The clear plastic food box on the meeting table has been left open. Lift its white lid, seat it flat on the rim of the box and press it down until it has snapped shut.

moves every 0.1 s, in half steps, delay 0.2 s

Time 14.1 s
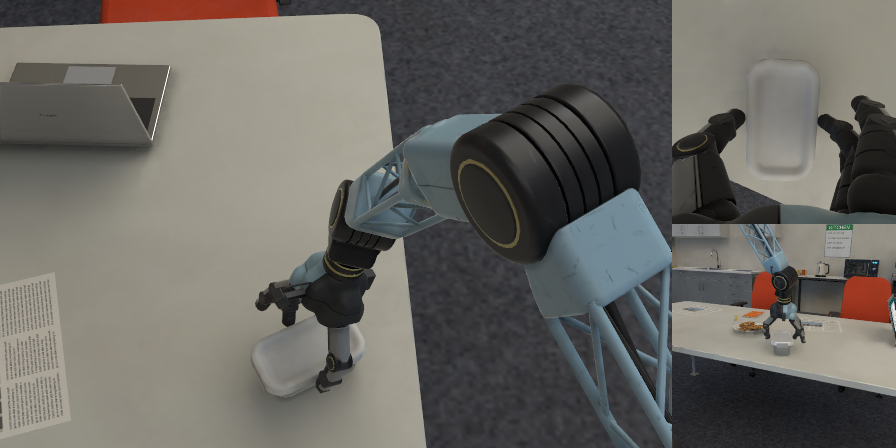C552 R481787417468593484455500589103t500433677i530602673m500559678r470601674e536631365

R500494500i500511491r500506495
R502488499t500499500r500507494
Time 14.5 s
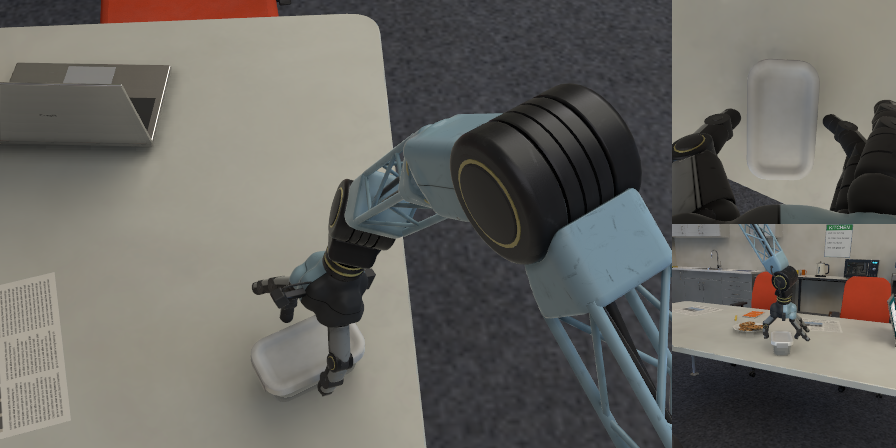C552 R481787417468593484455500590115t500427676i530619661m500566678r470614666e536631364

R506474501502500503500t500506500m500495500
R506480501502500503500t500508500m500491500
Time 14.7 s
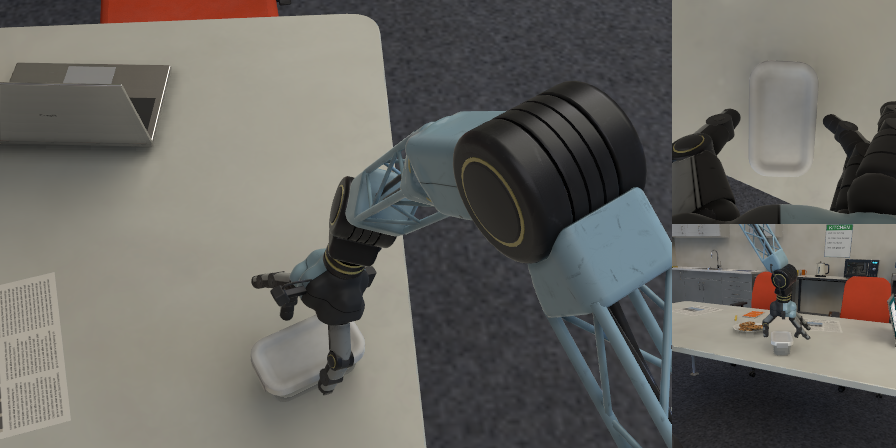C552 R481785417468593485456499590115t500427676i530623658m500566678r470615666e537629364

R504490499t500511500m500489500
R502496499t500510500m500489500
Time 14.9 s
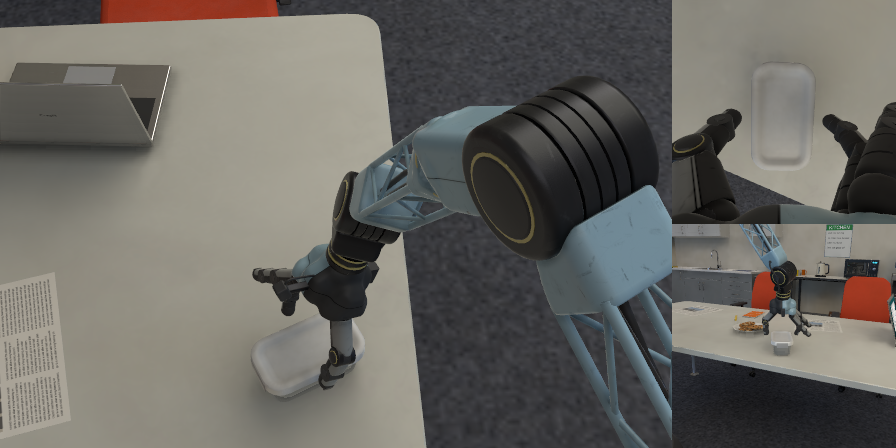C552 R482782417467593486456498590111t500430676i530625657m500564678r470618663e538627363

Rt500508500m500489500
Rt500507500m500495500
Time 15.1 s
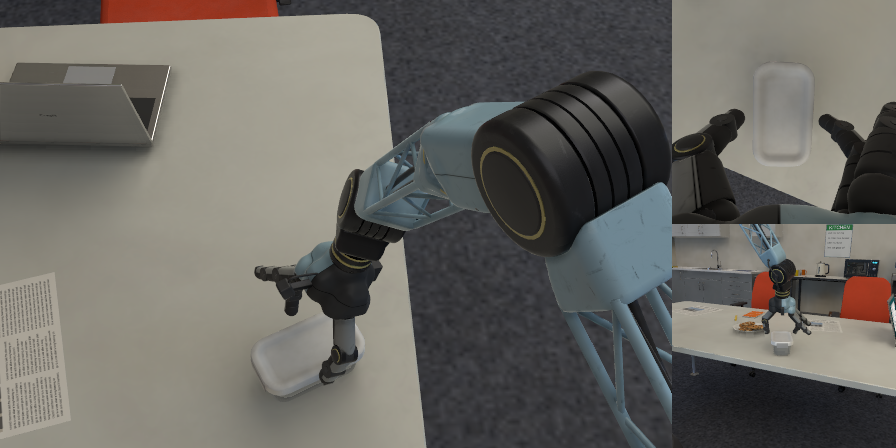C552 R483781417466593486456497590099t500435676i530624658m500558678r470619662e539625362

Rt500507500m500495500
Rt500508500
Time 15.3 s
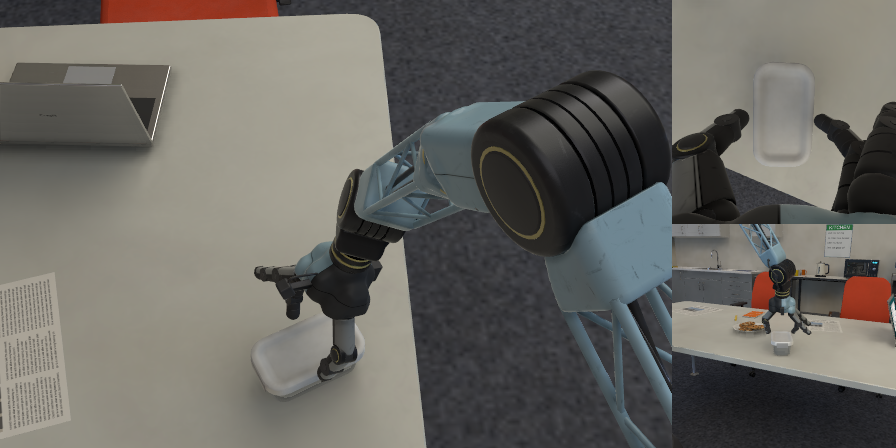C552 R483781417466593486456497590088t500440676i530624658m500551678r470619662e540625362

Rt500497500m500498500
Rt500501500i500499500m500493500r500504496
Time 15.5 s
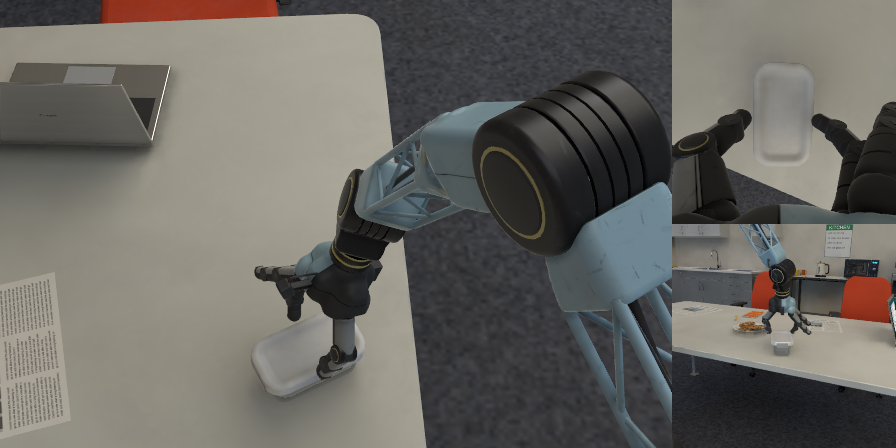C552 R483780417466593486456497590080t500445676i530624658m500548678r470619662e540625362

Rt500502500i500501499m500498500r500506495
Rt500505500m500498500
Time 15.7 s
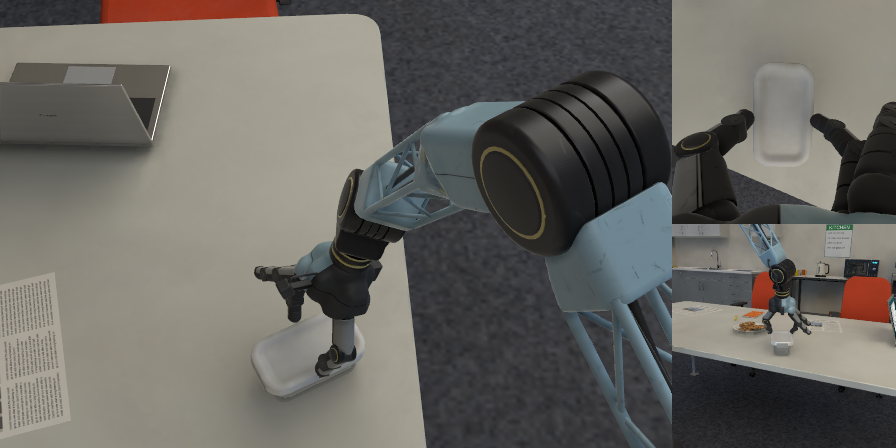C552 R483780417466593486456497590077t500447676i530624658m500547678r470619662e540625362

Rt500505500
Rt500505500
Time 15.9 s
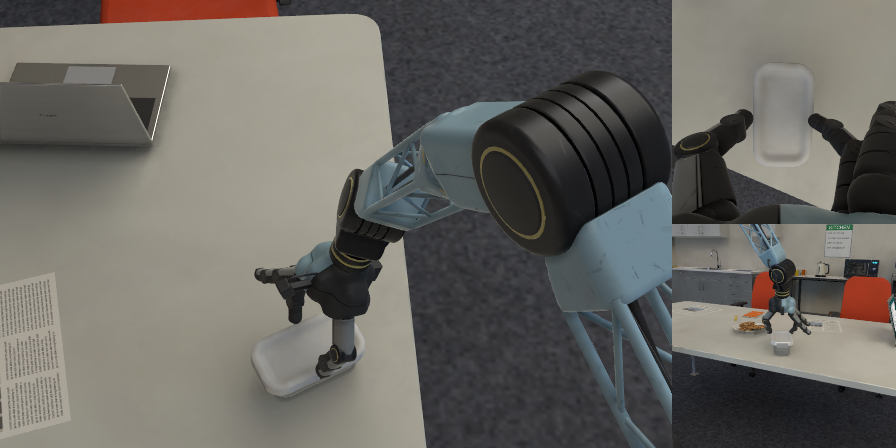C552 R483780417466593486456497590075t500446676i530621661m500544678r470619662e540625362

Rt500505500
Rt500502500i500502498m500496500
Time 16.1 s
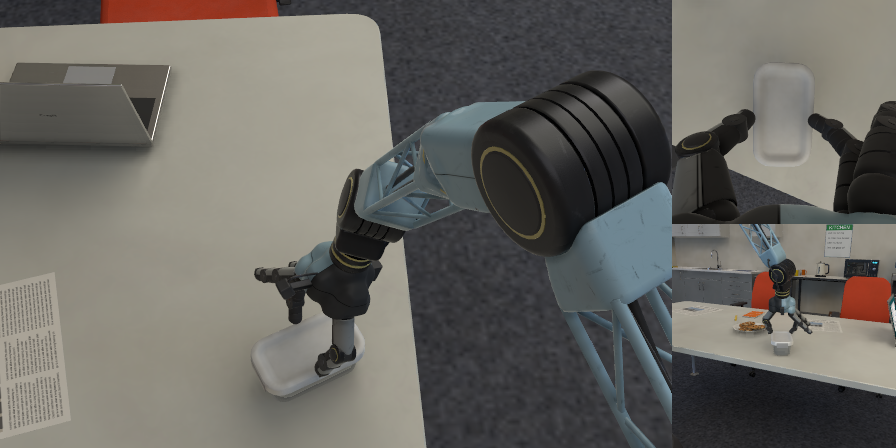C552 R483780417466593486456497590071t500449676i530622659m500544678r470624658e540625362

R500500500t500505499i500499501m500491499r500497502
R499506498t500501500i500502498m500499500r500500499
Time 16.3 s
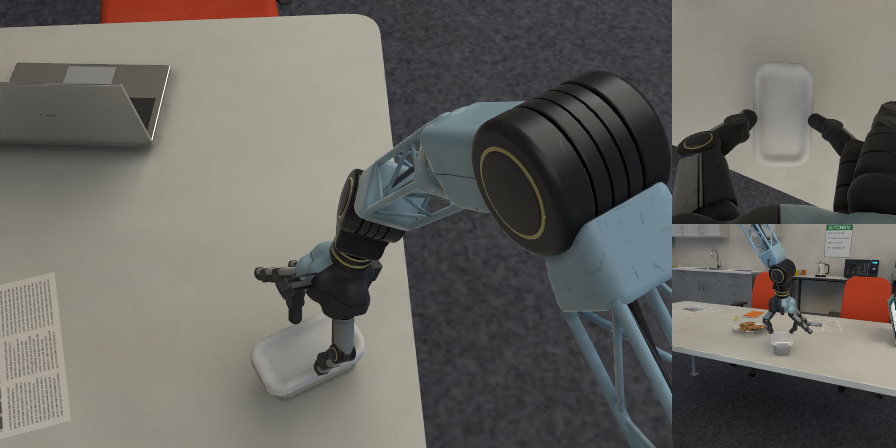C552 R483780417466593486456497590069t500451676i530622659m500544678r470624657e540625362

R499512498t500501500i500503497m500504500r500501499
R499516498
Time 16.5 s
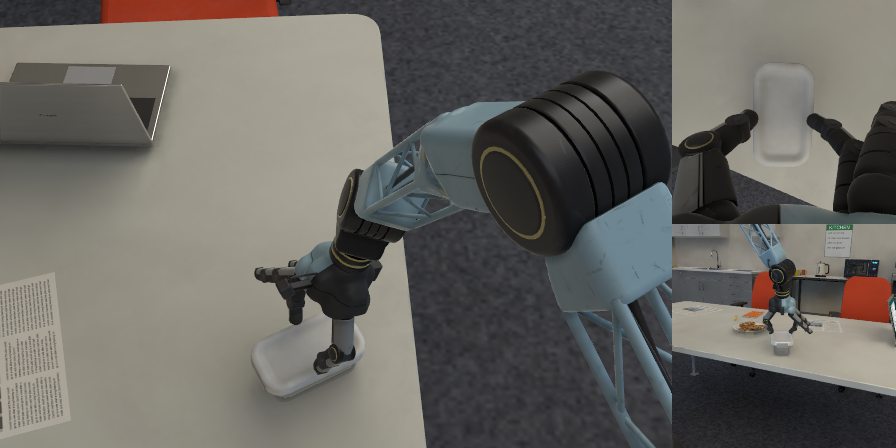C552 R483780417466593486456497590065t500453676i530622660m500541678r470624658e539625362

R500518500i500504496m500503500
R500518500
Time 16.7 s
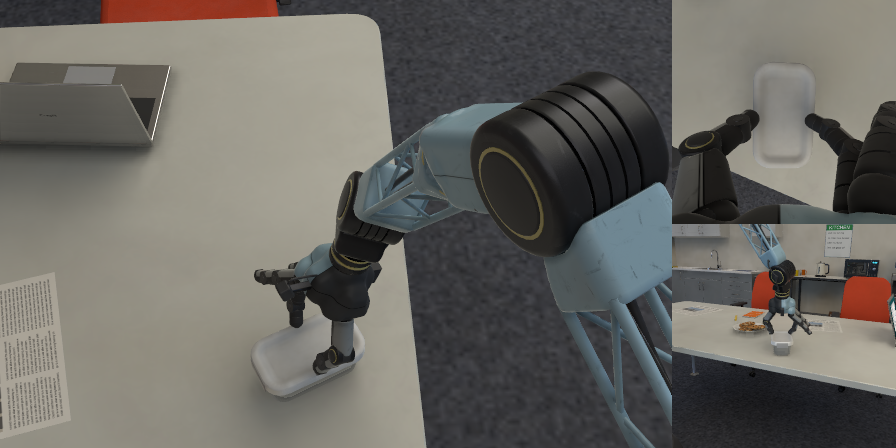C552 R482782417466593486456497590065t500453676i530622660m500542678r470624657e539627363

R502520499
R502524499
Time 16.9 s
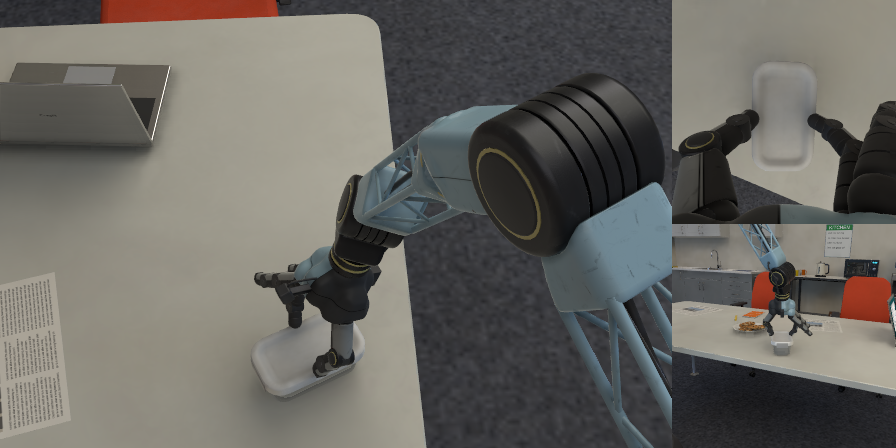C552 R482783417466593486456497590066t500453676i530622660m500543677r470625657e539627364

R502528499m500502502
R502530499t500501500
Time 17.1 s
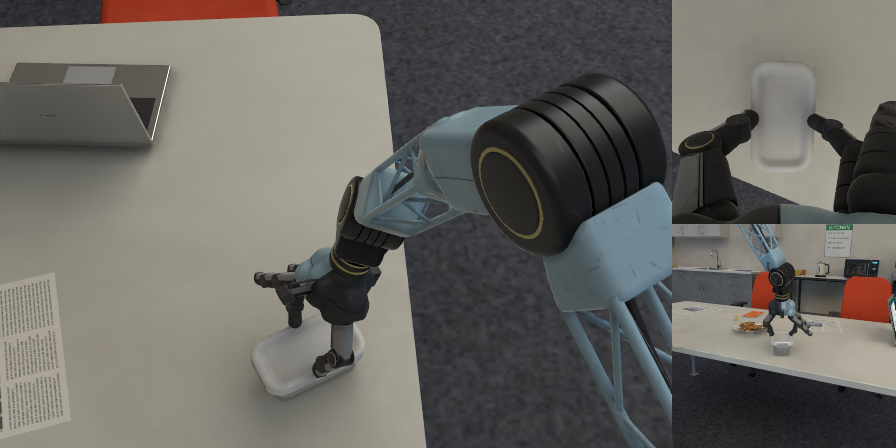C552 R482784417465593487456496590066t500453676i530622660m500543677r470625657e539627364

R502532499
Rm500503503
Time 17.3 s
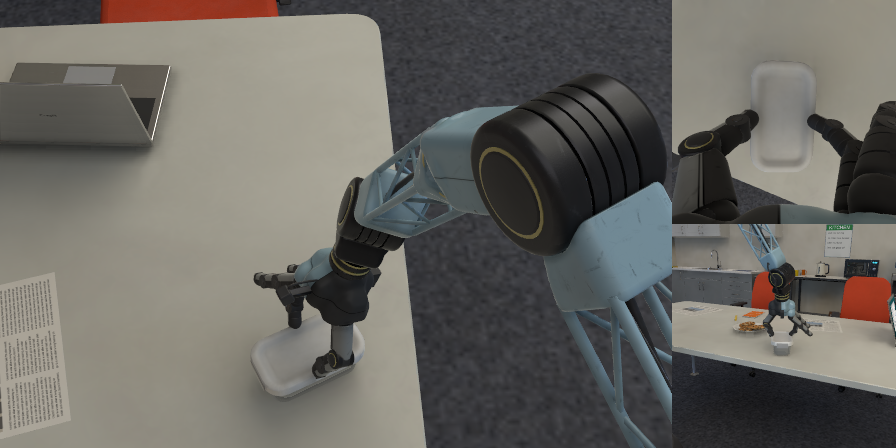C552 R482784417465593487456496590066t500453676i530622660m500543676r470625657e540628364

hold
Rt500502501
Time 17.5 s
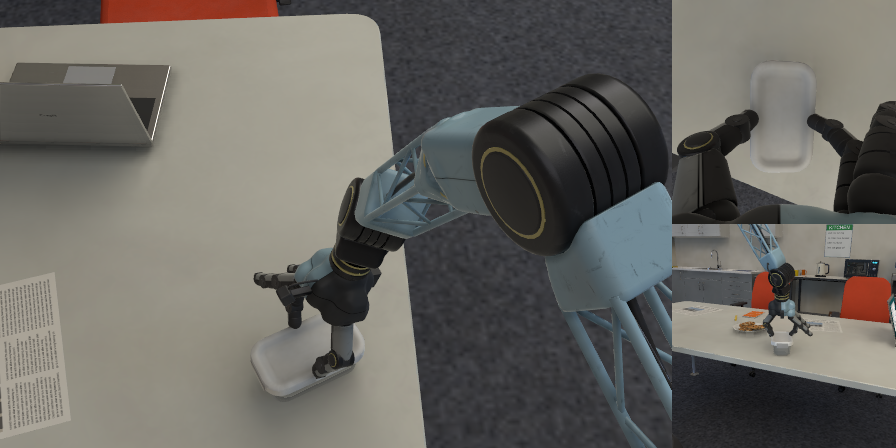C552 R482784417465593487456496590066t500453675i530622660m500543676r470625657e540628364

Rm500504504
hold
Rm500505504
R502532499t500503501
R502524499498500497500m500506503
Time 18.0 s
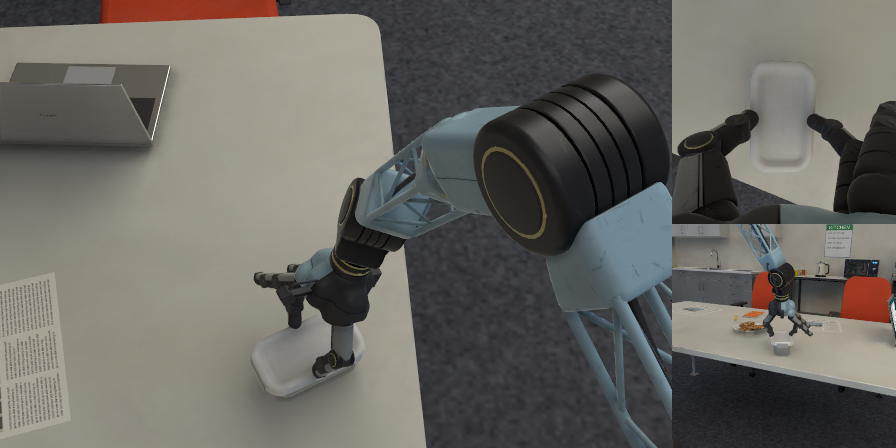C552 R482784417465593488456495590066t500453676i530622660m500542677r470625657e540628364

R502508499
R502480499m500507503e491488482
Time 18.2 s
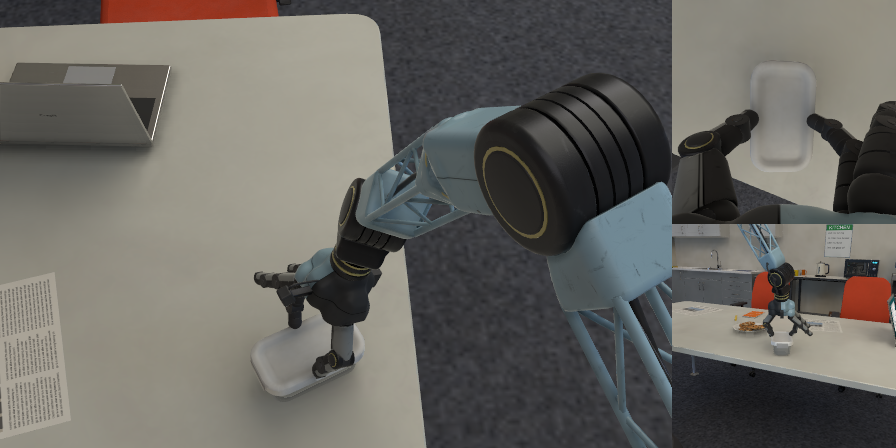C552 R482784417465593488456495590066t500453676i530622660m500542678r470625657e540627364

R503448498m500506502
R510418487t500499500m500500499
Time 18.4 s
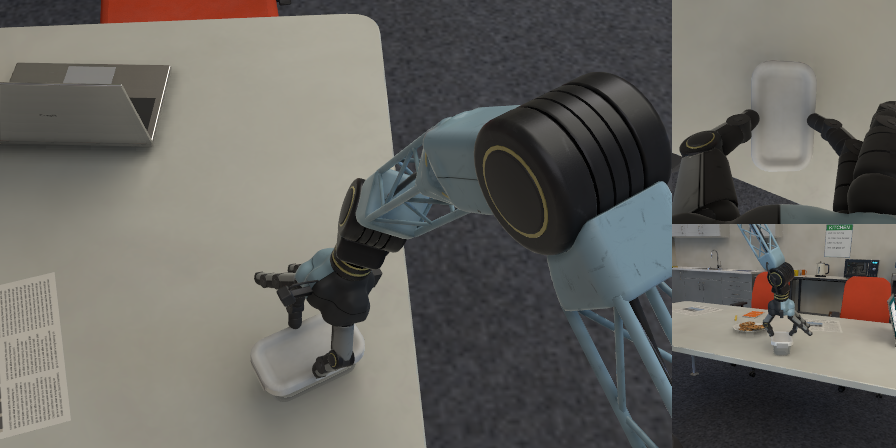C552 R482783416465593488456496590065t500454676i530622660m500543679r470625657e540627364

R520406477t500496499m500499497
R528412465t500493499m500502497
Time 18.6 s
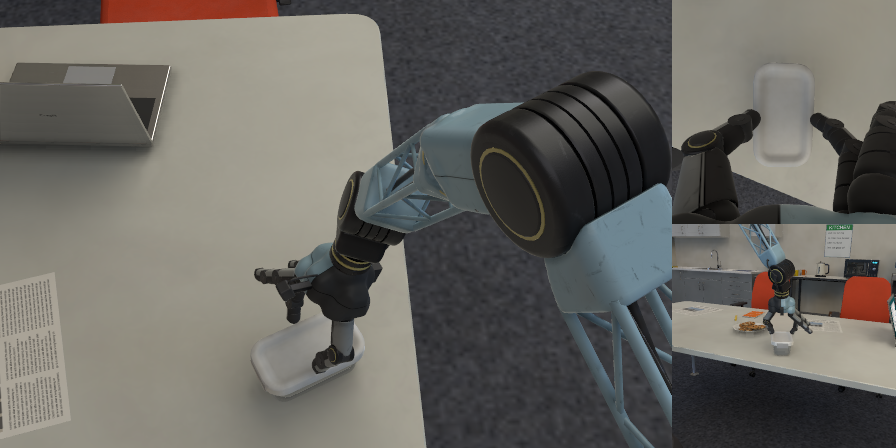C552 R483776416466593487456496590070t500455677i530622660m500549681r470625657e541620358

R535420457t500490500m500507499
R535428457t500489500m500510500
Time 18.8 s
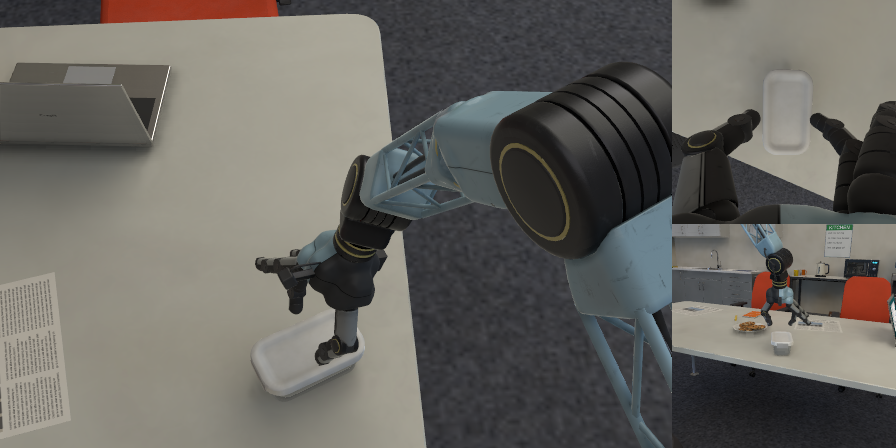C552 R485766413466593487457496590070t500454676i530622660m500547679r470625657e544612352

R530438461t500488500m500511500
R521456471
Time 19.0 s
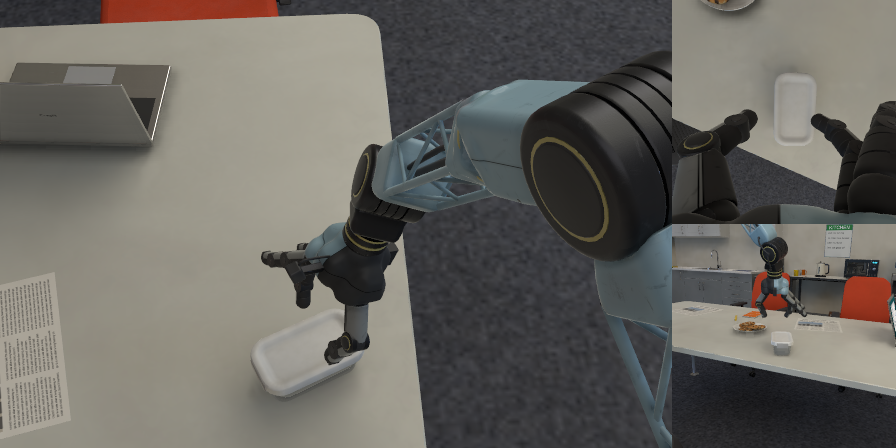C552 R489757408466593487457496590080t500448676i530622660m500551678r470625657e549606346

R513474484t500494500
R506490495
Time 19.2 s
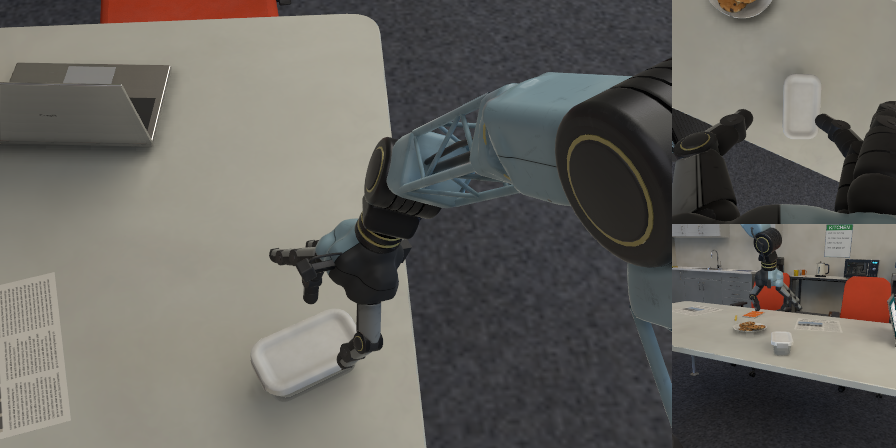C552 R491752405466593487457496590090t500443676i530622660m500556678r470625657e550603343

R503498498
hold
